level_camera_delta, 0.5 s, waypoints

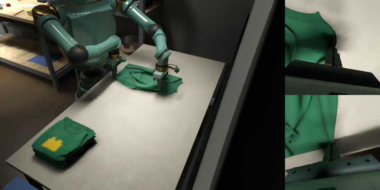R -174 730 1100, -4 100 -9, -45 -10 -89, 4. L 107 724 952, -3 100 -9, -45 -9 -89, 3. Base. Camera 763, 1 63 77, 100 -1 0

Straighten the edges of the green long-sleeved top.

R506489516488500506496 L512487516488500507498 B500500500
